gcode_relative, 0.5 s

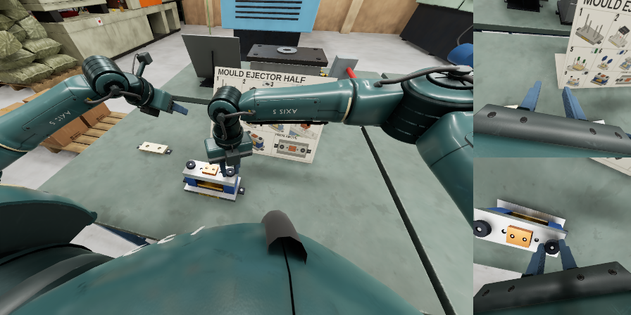R 373 97 965, 0 0 -100, 49 -87 0, 27. L 512 304 1058, 68 -19 -71, -27 -96 0, 42. Base. Head 13 48. Camera 106 17 1338, 65 15 -75, 22 -98 0

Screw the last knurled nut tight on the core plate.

T1 G91 G1 X0.0 Y0.0 Z0.0 A0.1 B-0.5 C-46.6 S42.1
